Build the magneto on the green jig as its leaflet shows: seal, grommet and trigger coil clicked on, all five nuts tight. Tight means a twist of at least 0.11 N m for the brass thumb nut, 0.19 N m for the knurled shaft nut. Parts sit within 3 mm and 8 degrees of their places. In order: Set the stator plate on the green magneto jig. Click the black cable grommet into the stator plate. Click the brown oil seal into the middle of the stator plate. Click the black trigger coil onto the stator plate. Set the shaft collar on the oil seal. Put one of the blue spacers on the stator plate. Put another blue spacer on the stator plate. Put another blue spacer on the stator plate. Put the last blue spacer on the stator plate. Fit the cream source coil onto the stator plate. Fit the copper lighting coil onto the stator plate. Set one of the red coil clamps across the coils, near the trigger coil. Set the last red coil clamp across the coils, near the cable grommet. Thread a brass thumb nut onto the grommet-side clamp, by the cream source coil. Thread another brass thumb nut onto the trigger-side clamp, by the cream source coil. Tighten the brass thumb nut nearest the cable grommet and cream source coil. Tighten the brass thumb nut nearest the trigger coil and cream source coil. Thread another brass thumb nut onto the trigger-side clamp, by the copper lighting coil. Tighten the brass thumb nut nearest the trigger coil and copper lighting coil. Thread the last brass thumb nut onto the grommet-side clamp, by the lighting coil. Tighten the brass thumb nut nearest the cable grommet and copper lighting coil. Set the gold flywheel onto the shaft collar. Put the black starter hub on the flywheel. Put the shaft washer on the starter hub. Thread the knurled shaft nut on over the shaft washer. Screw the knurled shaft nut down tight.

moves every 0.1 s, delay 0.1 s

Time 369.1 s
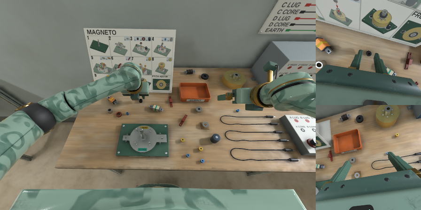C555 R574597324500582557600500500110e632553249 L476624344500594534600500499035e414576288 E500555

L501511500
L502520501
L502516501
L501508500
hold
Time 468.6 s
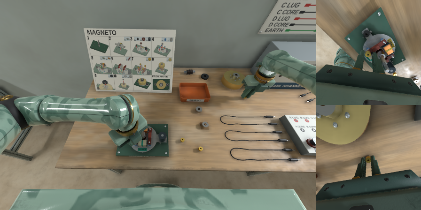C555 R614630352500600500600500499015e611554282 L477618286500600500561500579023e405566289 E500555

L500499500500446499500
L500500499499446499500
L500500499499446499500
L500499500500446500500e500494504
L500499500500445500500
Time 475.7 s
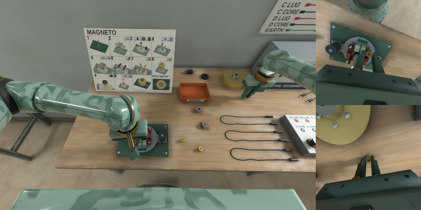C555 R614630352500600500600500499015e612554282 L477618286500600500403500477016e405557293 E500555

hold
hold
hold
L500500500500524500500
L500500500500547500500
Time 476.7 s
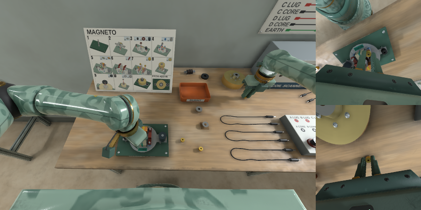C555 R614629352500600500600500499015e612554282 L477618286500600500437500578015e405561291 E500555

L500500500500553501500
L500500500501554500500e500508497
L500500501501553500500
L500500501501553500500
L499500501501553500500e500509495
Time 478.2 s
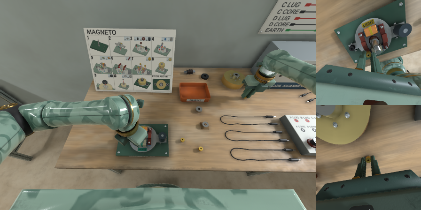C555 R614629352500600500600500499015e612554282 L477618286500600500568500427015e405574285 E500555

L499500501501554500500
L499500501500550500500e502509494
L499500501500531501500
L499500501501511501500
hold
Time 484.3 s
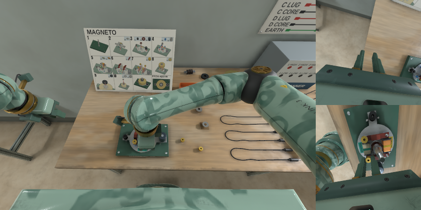C555 R490617286500600500516500599015e561555302 L404606307500597526600500501024e361539236 E500555

R500501499500557500500
R499501499500556500500
R499501499500556500500
R499500498500556500500
R499500498500556500500e497492502
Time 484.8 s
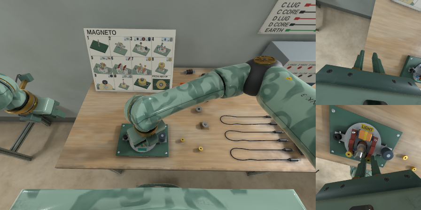C555 R490618286500600500595500532015e559548304 L404606307500597526600500501024e361539236 E500555

R499500498500556500500
R499500498499556500500
R499500499499557500500
R499500499500557500500
R498500499500556500500
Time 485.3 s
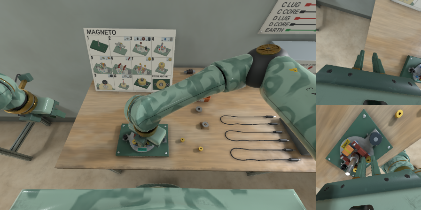C555 R490617286500600500573500432015e557542305 L404606307500597526600500501024e361539236 E500555

R498500499500557500500e496491501
R498500499500556500500
R498500499500555500500
R498500499500556501500
R498500499500556501500
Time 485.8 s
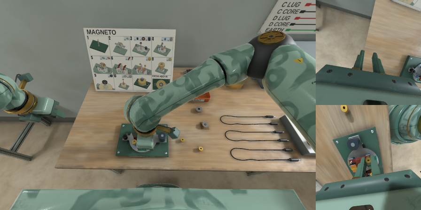C555 R490617285501600500486500401015e555537305 L404605307500597526600500501024e361539235 E500555

R498500499500557500500
R498500499500556500500
R498500499500556500500e495491499
R498500500500556500500
R498500500500556501500
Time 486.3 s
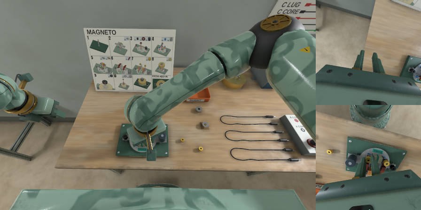C555 R491618285501600500403501476015e552530305 L404606307500597526600500501024e361539236 E500555

R498500500500552500510
R498500500500533500508
R499499499500508501500
R501499499500480501500
R501499500501459500500
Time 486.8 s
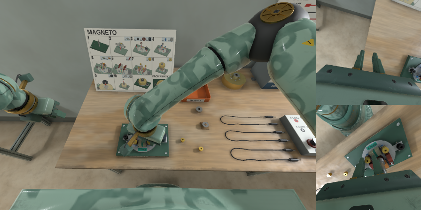C555 R490618285500600499404500530023e551527304 L404606307500597526600500501024e361539236 E500555

R500499500501452500500
R500499500500451500500e508514502
R500500500500450500500
R500500500500450500500
R500500499500450500500
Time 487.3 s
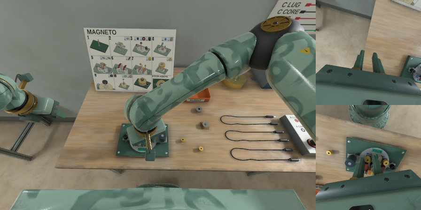C555 R490617285500600500419500441023e554533305 L404605307500597526600500501024e361539235 E500555

R500500499500451500500
R501500500500450500500
R501501500500454500500
R500502500500472500500
R500502500500491500500
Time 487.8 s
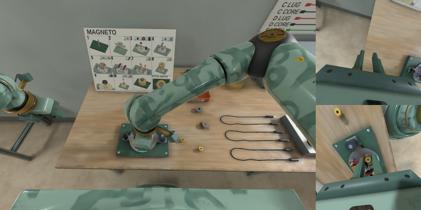C555 R490617285500600499495500400023e556538305 L404605307500597526600500501024e361539235 E500555

hold
R500502499500500500500
hold
hold
R500500500
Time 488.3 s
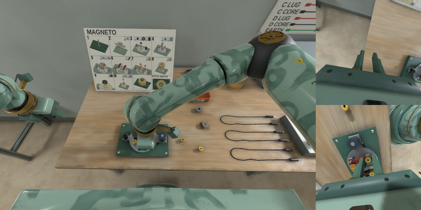C555 R490618285500600500499500400023e556538305 L404606307500597526600500501024e361539236 E500555

R499498500500497500500
R499497499500478500500
R500498499500459500500
R501500499500450501500e507514499
R501500500500448500500
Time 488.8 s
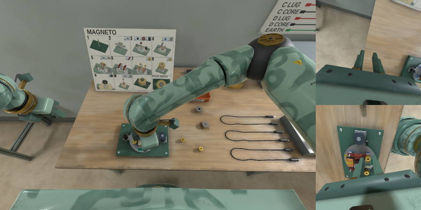C555 R490617285500600500549500413023e557541305 L404605307500597526600500501024e361539235 E500555

R500500500500448500500
R500500500500449500500
R500500500500450500500
R501500499500448500500e504513498
R501500499500448500500
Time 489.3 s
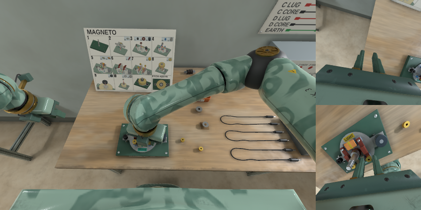C555 R490617285500600500600500494023e559547304 L404606307500597526600500501024e361539235 E500555

R500500500500449501500
R500500500500449501500
R500500499500449500500
R500499500500449500500e502512497
R500499500500449500500
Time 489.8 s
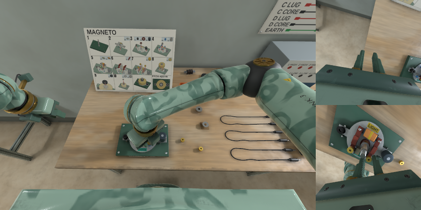C555 R490617285500600500559500580023e560553303 L404606307500597526600500501024e361539236 E500555

R501500499500449500500
R500501499500449501500
R500501500500448501500
R501500500500453500500
R500500500500471500500
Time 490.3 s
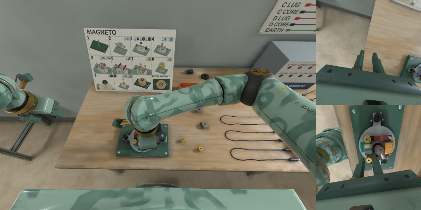C555 R490617285500600500467500595023e561559301 L404606307500597526600500501024e361539236 E500555

R500500499500490500500
hold
R500500500500500500477
hold
hold
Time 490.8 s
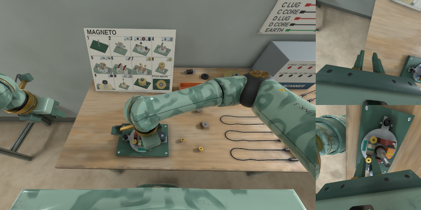C555 R490617285500600500459500591016e561559301 L404606307500597526600500501024e361539236 E500555

hold
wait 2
R500499499500524500500e500499500
R500499499500548500500
R500499499500554500500
R500499499500554500500
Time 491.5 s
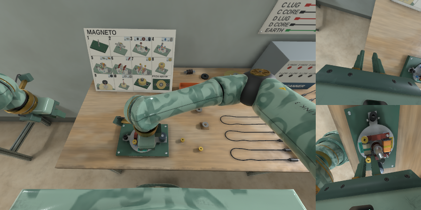C555 R490618286500600500515500599016e561557302 L404606307500597526600500501024e361539236 E500555

R500499499500555500500
R500499499500555499500
R500499498500554499500e497490503
R500499498500555499500
R499499498500555500500
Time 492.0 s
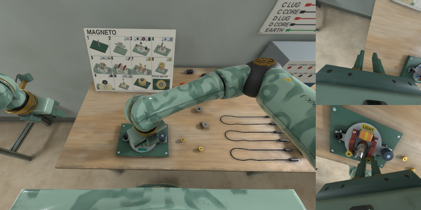C555 R490617286500600500593500536016e560550303 L404606307500597526600500501024e361539235 E500555

R499499498500555500500
R499499498500554500500
R499499498500554500500e496491501
R499499498499555500500
R498499498499555500500
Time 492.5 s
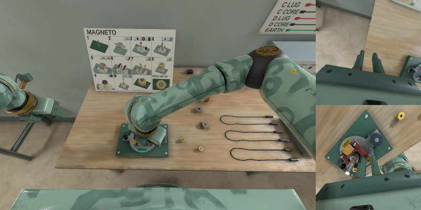C555 R491618286500600500576500435016e558544304 L404606307500597526600500501024e361539235 E500555

R498499498500554500500
R498499499500555500500
R498499499499555500500
R498499499500555501500e496491500
R497499499500555501500
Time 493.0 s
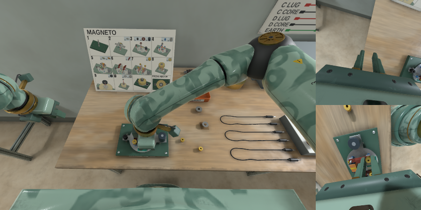C555 R491618286500600500482500402016e556538305 L404606307500597526600500501024e361539236 E500555

R498499499500555500500
R498499499500554500500
R498499500500554500500
R498499500500555501500
R498498500500555501500e495490499
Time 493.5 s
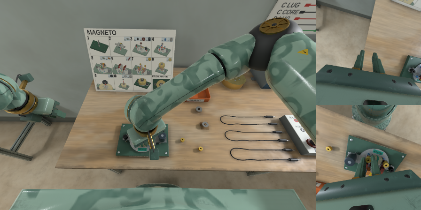C555 R491618285500600500405500468016e552531305 L404606307500597526600500501024e361539236 E500555

R498498500500555500500
R498498500500552500510
R498498500501531500508
R499499500501510500500
R500500500
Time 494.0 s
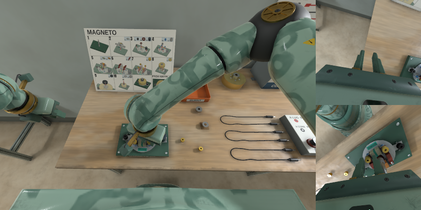C555 R490618285500600500407500537024e550526304 L404606307500597526600500501024e362539236 E500555

R501499500500496500500
R500499500500476500500
R500498500500455500500
R500499500500446500500e508515502
R501500499500446500500
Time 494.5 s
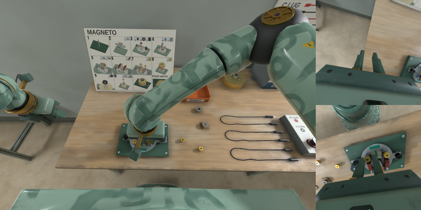C555 R490617285500600500402500481024e552530305 L404606307500597526600500501024e361539236 E500555

R501500499500446500500
R500500499500445500500
R500500500500445500500
R500500500500446500500
R500499500500446500500
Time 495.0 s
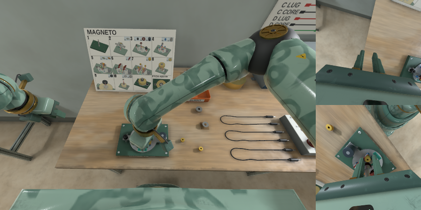C555 R490617285500600500468500405024e555536305 L404606307500597526600500501024e361539236 E500555

R500500500500445500500e506515500
R500500500500446501500
R501500500500446500500
R501500499501445500500
R500500499500445500500
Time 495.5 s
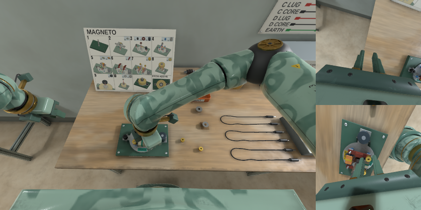C555 R490617285500600500567500425024e558543305 L404605307500597526600500501024e361539235 E500555

R500500499500445500500
R500500500500445501500
R500500500500445501500e505514497
R501500500500446500500
R500500499500446500500
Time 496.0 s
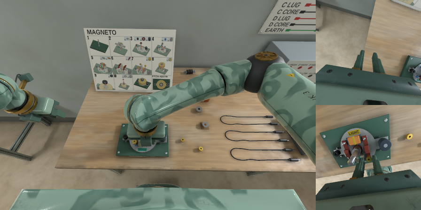C555 R490617286500600500598500522024e560550304 L404606307500597526600500501024e361539236 E500555

R500500499500446500500
R500500500500445501500e503514497
R500499500500445501500
R501499499500446500500
R501500499500445500500
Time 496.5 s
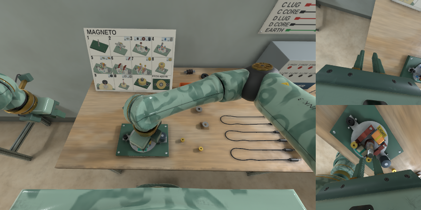C555 R490617285500600500529500596024e561555302 L404606307500597526600500501024e361539235 E500555

R500501500500446501500
R500501500500449501477e502515495
R500500500500468500500
hold
R500500499
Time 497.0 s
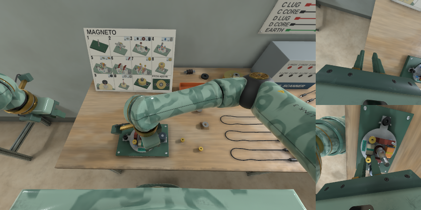C555 R490617285500600500460500592016e561560300 L404606307500597526600500501024e361539235 E500555

hold
hold
R500500499500523500500
R500500499500547500500
R500500499500554500500
R500500499500554500500
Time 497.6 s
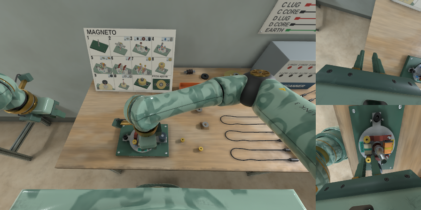C555 R490617285500600500505500600016e561556302 L404606307500597526600500501024e361539235 E500555

R500500499500554499500e498491502
R500500499500554499500
R500500498501555500500
R500500498501554499500
R499500498499554499500
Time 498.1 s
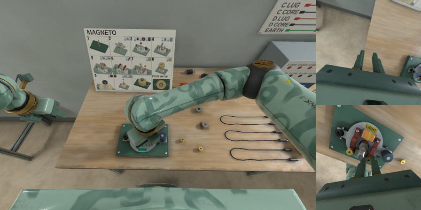C555 R490618286499600501589500545016e560551303 L404606307500597526600500501024e361539236 E500555

R499499498499555500500
R499499498500555500500e497491502
R499499498500555500500
R498499498500555500500
R498499498500555500500
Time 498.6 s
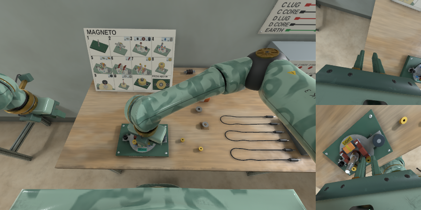C555 R491617286500600500583500444016e558544304 L404606307500597526600500501024e361539235 E500555

R498499498499554500500
R498499498499554501500e498491501
R498499499500555501500
R497499499500554500500
R497499499500554500500
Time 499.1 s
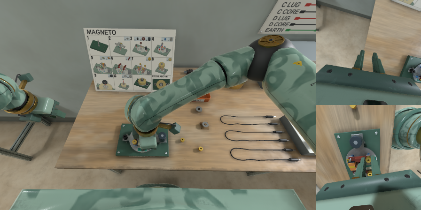C555 R491617285500600500492500400016e555537305 L404606307500597526600500501024e361539235 E500555

R497499499500555501500e496491500
R497499500500554501500
R497499500500554501500
R498499500500555500500
R498499500500554500500
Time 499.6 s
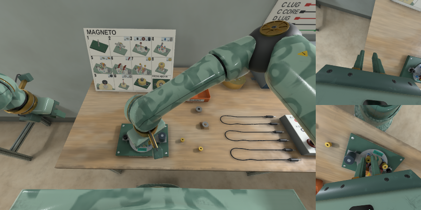C555 R491618285500600499410500457016e553531305 L404606307500597526600500501024e361539236 E500555

R498499500501555500500e494489499
R498499500501551500510
R498499500500531500507
R499499500500511500500
hold
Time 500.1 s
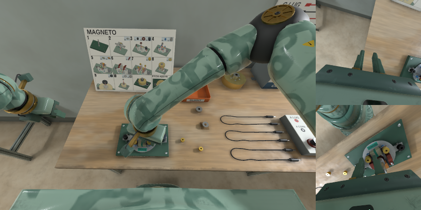C555 R490617285500600500407500536023e551527304 L404606307500597526600500501024e361539236 E500555

R501499500500496500500
R500499500500476500500
R500498499500455500500
R500499499500446501500
R501500500500446501500
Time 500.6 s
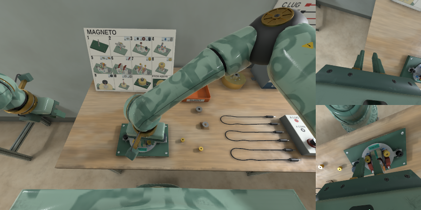C555 R490617285500600500400500490023e553530305 L404606307500597526600500501024e361539235 E500555

R501500500501446500500
R500500500501445500500e505514500
R500500500500445500500
R500500500500446500500
R500500499500446500500
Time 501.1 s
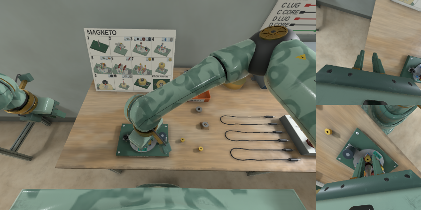C555 R490617286500600500460500409023e556537305 L404606307500597526600500501024e361539236 E500555

R500500499500446500500
R500499500500445500500e504515499
R501499500501445500500
R501500500500446500500
R500500499500445500500
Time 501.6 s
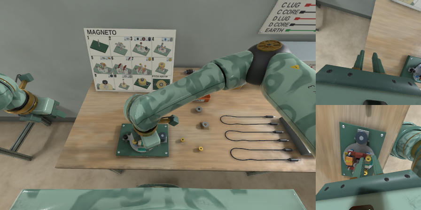C555 R490617285500600500559500419023e558544304 L404606307500597526600500501024e361539236 E500555

R500500499500445501500
R500500500500445501500
R500500500500445500500
R501500499500446500500
R500500499500445501500e504514497
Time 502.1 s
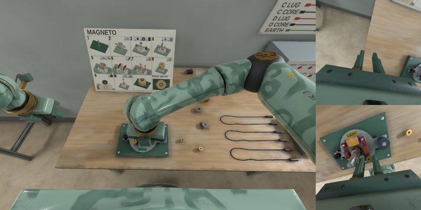C555 R490617285500600499599500512023e559549304 L404606307500597526600500501024e361539236 E500555

R500500500500445501500
R500500500500446500500
R500500500500446500500
R500500499500445501500e503514496
R501500499500446501500
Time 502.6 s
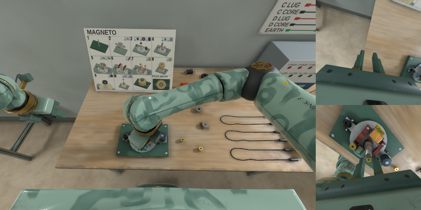C555 R490617285500600499538500593023e561556302 L404606307500597526600500501024e361539236 E500555

R501500500500446501500
R500501500500449500477
R500501500500468500500
R500500499
R500500499500499500500
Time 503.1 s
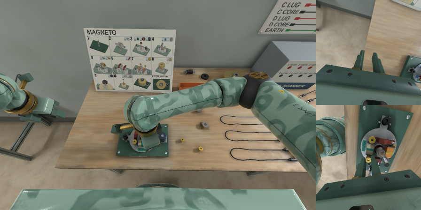C555 R490617285500600500459500591015e561560300 L404606307500597526600500501024e361539236 E500555

hold
hold
R500500499500523500500e500498501
R500500499500546500500
R500500499500553500500
R500500499500554500500
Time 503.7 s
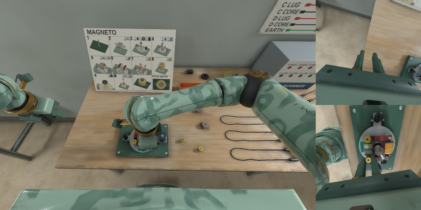C555 R490617285500600500503500600015e561557301 L404606307500597526600500501024e361539235 E500555

R500500499500553499500e498491503
R500500498500553499500
R500499498500554500500
R500499498500554500500
R500499498500554500500
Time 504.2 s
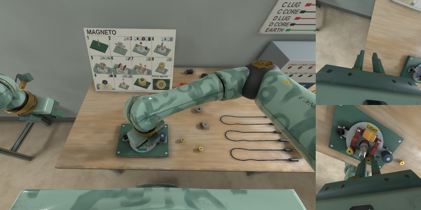C555 R490617286500600500588500548015e560551303 L404606307500597526600500501024e361539235 E500555

R499499498499553500500e498491502 L500499499
R499499498499553500500
R499499498500554500500
R499499498500554500500
R498499498500553500500
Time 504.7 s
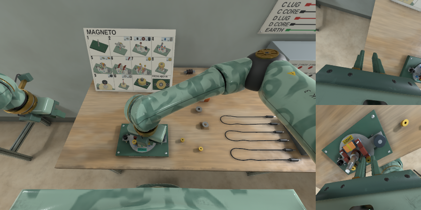C555 R491617286500600500586500449015e558545304 L404605307500597526600500501024e361539235 E500555

R498499498499553500500e496492501
R498499498499554500500
R498499499500554500500
R498499499500554501500
R498499499500554501500
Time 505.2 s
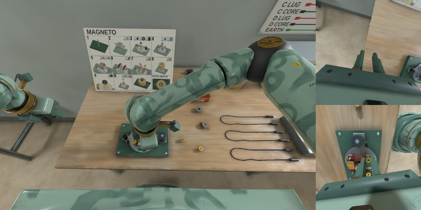C555 R491617285501600500501500400015e556538305 L404605307500597526600500501024e361539235 E500555

R498499499500554500500e496491500
R498499499500555500500
R499499499500551500500
R499499498500531501500
R499499498500511501500
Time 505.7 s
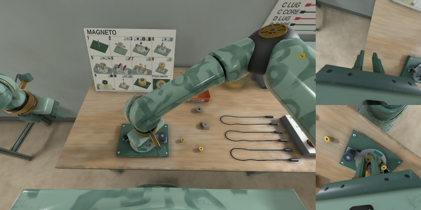C555 R490618286501600500419501442015e554533305 L404606307500597526600500501024e361539235 E500555

hold
hold
R499499498499516500500
R499499498499530500500
R499499498500522500500
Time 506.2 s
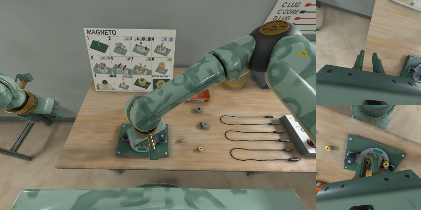C555 R490618286500600500408500460015e553532305 L404606307500597526600500501024e361539235 E500555

hold
hold
R499499498500501501510
R499499498500501501509
R499499500500500500500
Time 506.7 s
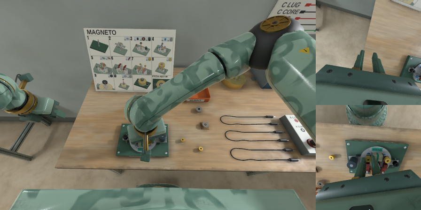C555 R490618285500600500404500472025e553531305 L404606307500597526600500501024e361539235 E500555

hold
R500498500
R500489499
R500480499
R500478500
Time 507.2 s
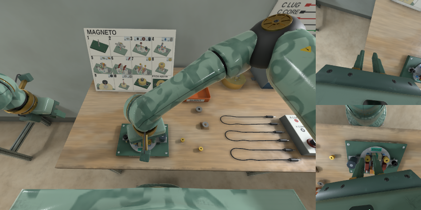C555 R490614285500600500404500472024e553528305 L404606307500597526600500501024e361539236 E500555

R500482500
R500490500
hold
hold
hold
B502496500
